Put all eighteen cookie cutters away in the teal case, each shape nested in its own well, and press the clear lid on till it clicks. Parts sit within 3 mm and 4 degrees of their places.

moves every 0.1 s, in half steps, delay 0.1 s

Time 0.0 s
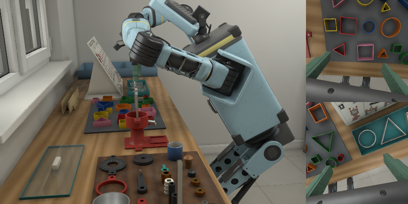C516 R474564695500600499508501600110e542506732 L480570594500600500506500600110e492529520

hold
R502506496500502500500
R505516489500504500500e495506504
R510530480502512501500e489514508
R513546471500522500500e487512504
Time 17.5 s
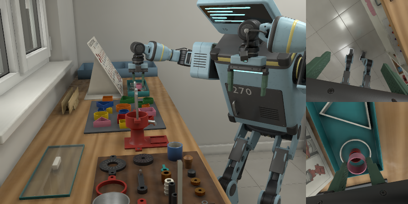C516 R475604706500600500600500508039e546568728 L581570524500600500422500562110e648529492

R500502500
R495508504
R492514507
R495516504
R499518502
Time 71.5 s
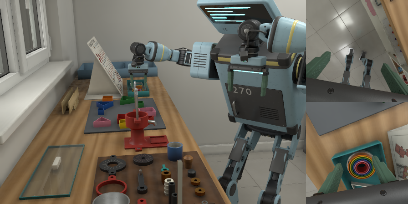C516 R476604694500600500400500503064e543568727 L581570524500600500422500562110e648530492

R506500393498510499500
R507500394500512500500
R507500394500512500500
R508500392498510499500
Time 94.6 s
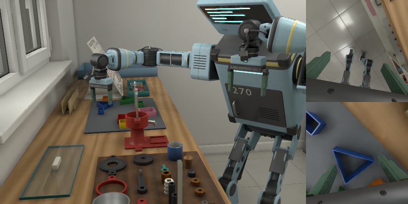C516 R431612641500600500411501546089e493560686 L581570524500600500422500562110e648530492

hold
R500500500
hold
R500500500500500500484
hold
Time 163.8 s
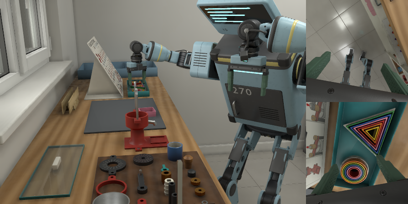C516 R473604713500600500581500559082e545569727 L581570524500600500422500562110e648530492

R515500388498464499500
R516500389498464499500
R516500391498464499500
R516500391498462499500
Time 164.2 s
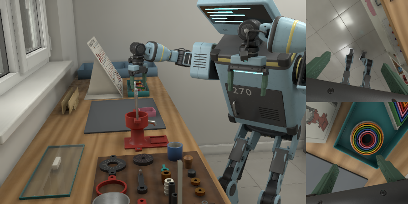C516 R476604689500600500562500578082e539568726 L581570524500600500422500562110e648530492

R516500391500462500500
R516500391500464500500
R516500391498464499500
R517500392498464499500
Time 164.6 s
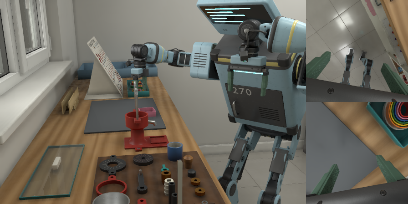C516 R479604665500600501538499592082e526567720 L581570524500600500422500562110e648530492

R517498392498464499500
R515498393500464500500
R516498391500464500500
R517500392498464499500
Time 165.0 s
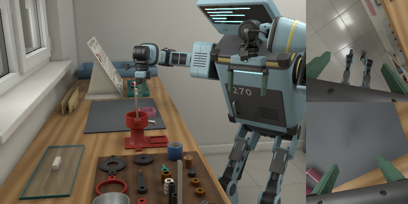C516 R483603638500600501508499600082e510564708 L581570524500600500422500562110e648530492

R517500392498464499500
R518498395498466499500
R517498401500474500500
R513502412500484500500
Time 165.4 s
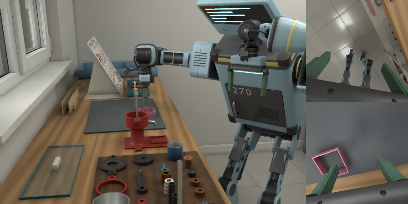C516 R487603618500600500486500599082e495559690 L581570524500600500422500562110e648530492

R511508438498492499500
R506512467
R502510487
hold
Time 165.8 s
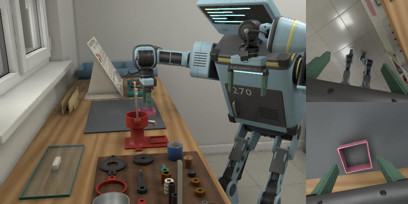C516 R489605606501600500480500598082e491557682 L581570524500600500422500562110e648530492

R500500500
hold
R500500500
R499508502
R499518502
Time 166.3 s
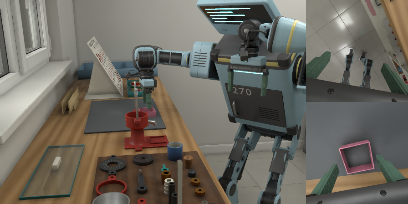C516 R489606606500600500480500598082e491557683 L581570524500600500422500562110e648530492

R499524502
R497524501
R500522500
R500518500
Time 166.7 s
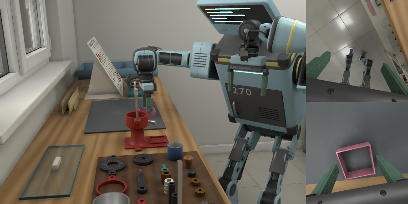C516 R488611606501600500480500598082e491558683 L581570524500600500422500562110e648530492

R500510500
hold
hold
R500500500499500502484
hold
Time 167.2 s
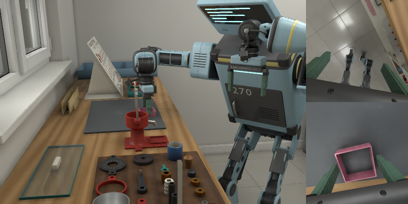C516 R488612606500600500480500598075e491558683 L581570524500600500422500562110e648530492

hold
hold
R500498500
R500488500500500500495
R500474500
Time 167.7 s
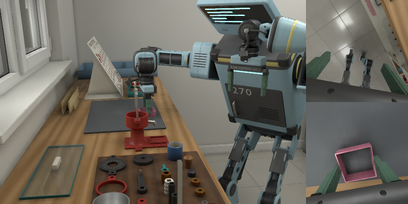C516 R488611606500600500480500598069e491558683 L581570524500600500422500562110e648530492

R499454506
R498444517
R493456539502494501500
R489480564503488499500
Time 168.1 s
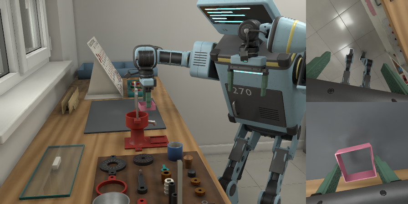C516 R488601610499600500479500598069e493557687 L581570524500600500422500562110e648530492

R487494586501480498500
R486498598500472500500
R485498604500470500500
R485500604502470501500
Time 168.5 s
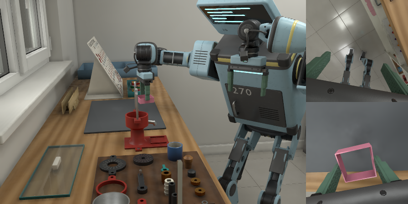C516 R485600631500600499461501592069e505564703 L581570524500600500422500562110e648530492

R485500604502470501500
R485502604502470501500e569528554
R486502605502470501500e571512550
R486500605503470499500e572498548
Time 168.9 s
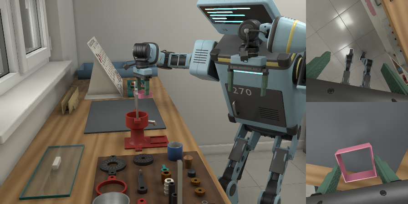C516 R482601651500600499443501582069e520570716 L581570524500600500422500562110e648530492

R485498604503468499500e570494543
R483498604502468501500e564496533
R484502606502470501500e561504529
R484500606500470500500
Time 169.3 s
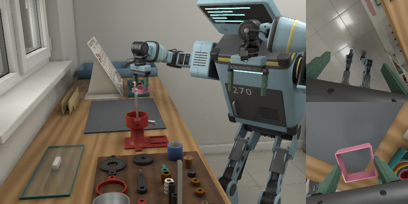C516 R479600674500600500426500567069e535569724 L581570524500600500422500562110e648530492

R485498603500470500500
R484498602502468501500
R485502604502468501500
R485500604502470501500
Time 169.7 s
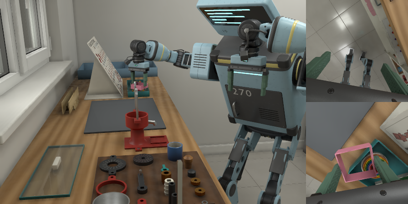C516 R475601700500600499411500546069e543571726 L581570524500600500422500562110e648531492

R485500604502470501500
R485500604502468501500e515484506
R485500604502468501500
R486500605502470501500
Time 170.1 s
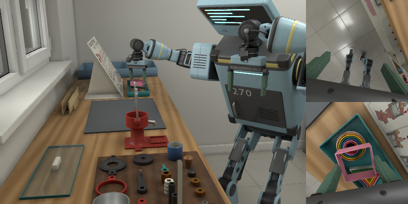C516 R473600720500600499404500527069e546568728 L581570524500600500422500562110e648530492

R485502604502470501500
R485500603502470501500
R487500604502470501500
R487502604502470501500
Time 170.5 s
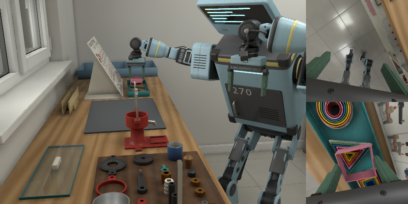C516 R470600746500600499400500502069e542564727 L581570524500600500422500562110e648530492

R490506594502478501500
R492510577502490501500
R493516548502496501500
R494520524
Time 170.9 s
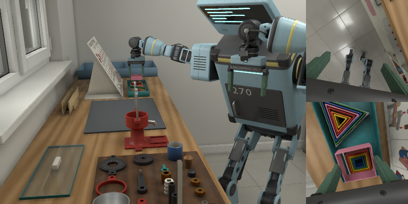C516 R469602762500600499400500492069e534561724 L581570524500600500422500562110e648530492

R496516507
R497506501
hold
hold
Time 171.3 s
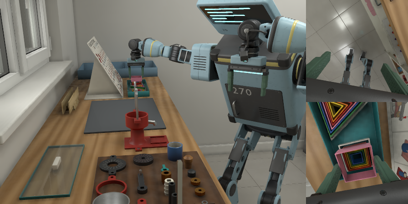C516 R469604764500600500400500491069e534562724 L581570524500600500422500562110e648530492

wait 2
R500504500
R500510500
R500512500
R498512499
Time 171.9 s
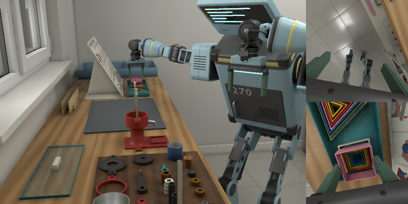C516 R469606764500600500400500491069e534562724 L581570524500600500422500562110e648530492

R500512500
R500510500
R500510500
R500512500
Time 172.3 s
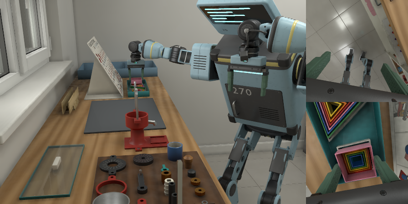C516 R469609764500600500400500491069e534564724 L581570524500600500422500562110e648530492

R500512500
R500510500
R500510500
R500512500
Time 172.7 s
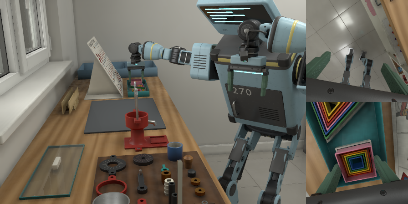C516 R469611764500600500400500491069e534565724 L581570524500600500422500562110e648530492

R500512500
R498510499
R500508500
R500504500
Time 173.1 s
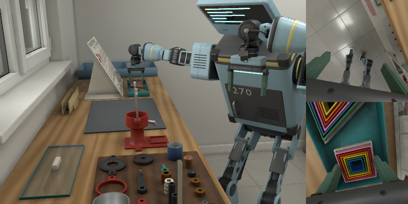C516 R469613764500600500400500491069e534566724 L581570524500600500422500562110e648530492

hold
hold
R500502500500500500510
R500502500500500500508
hold
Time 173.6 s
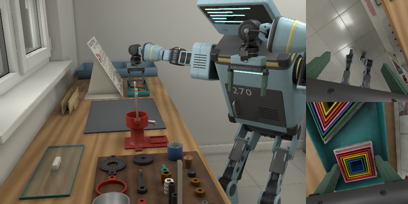C516 R469614764500600500400500491078e534566724 L581570524500600500422500562110e648530492

hold
R500496500
R500484500
R501472498
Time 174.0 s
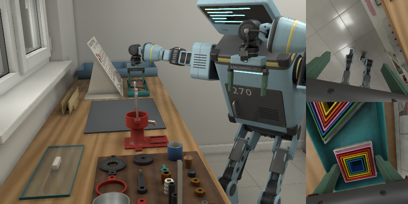C516 R469611764500600500400500491077e534565724 L581570524500600500422500562110e648530492

R503460486
R505456469500504500463
R508470441500508500500
R511488413500512500500
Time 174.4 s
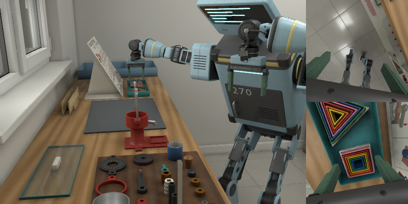C516 R469604756500600500400500494061e539564726 L581570524500600500422500562110e648530492

R512496398500514500500
R513496392498516499500
R515496388498518499500
R513496387498518499500
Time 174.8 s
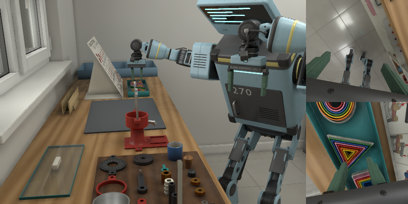C516 R472603734499600501400499506040e546569728 L581570524500600500422500562110e648530492

R513496387498516499500e507496504
R512496389498516499500e501488503
R512498389498516499500e491496500
R512498389496516498500
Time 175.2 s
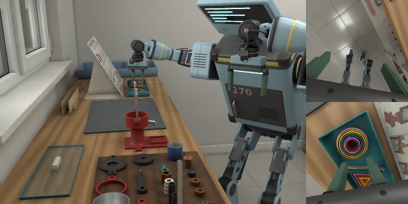C516 R475602706499600501402499519040e546569728 L581570524500600500422500562110e648530492

R511496395498514499500
R509496408498512499500
R507498434
R505500460498502499500
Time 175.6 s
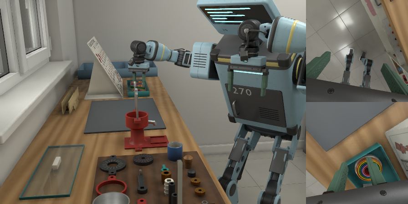C516 R477601690500600501403500526040e541569726 L581570524500600500422500562110e648530492

R502500483
hold
hold
B500500501
B503498507
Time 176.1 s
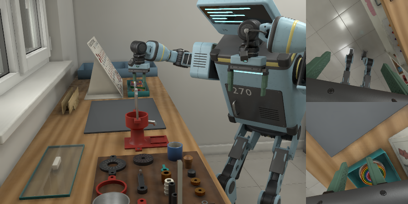C516 R477601688500600500403500526040e540569726 L581570524500600500422500562110e648530492

B507494518
B512491531
R495502497 B516488543
B520485553
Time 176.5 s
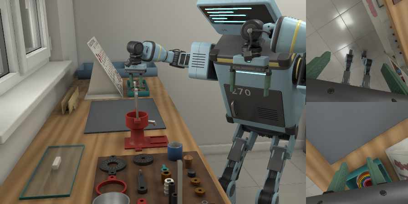C516 R466601673500600500402500518040e525569716 L584570519500600500417500555110e654530492

B523482561
B526481568
B528480572
B530479575
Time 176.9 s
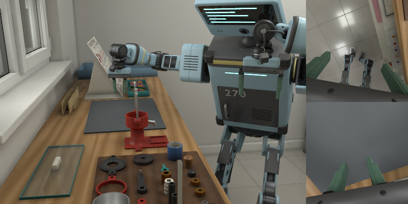C516 R448601641500600500400500500040e495569690 L591570510500600500408500540110e666530497

B530479576
B529480575
R502500501 B527481572
B525482566
